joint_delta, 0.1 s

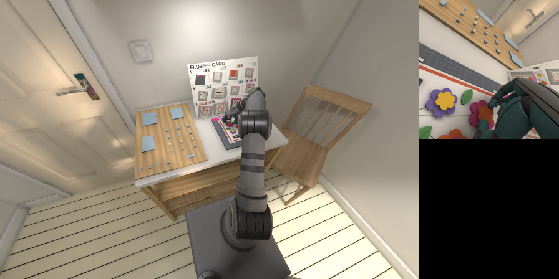R joints 20 45 -17 68 51 77 -109, 538 -156 20, 0 0 -100, 49 87 0, 12, tips 14 21 91, 15 54 92, 6 37 54. Torso joints 431. Base. Head -18 50. Camera 13 134 579, 61 -20 -77, -31 -95 0

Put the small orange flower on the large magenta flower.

R500501500502500498498502t500499500i500501500m500500500 B500500500 E501500
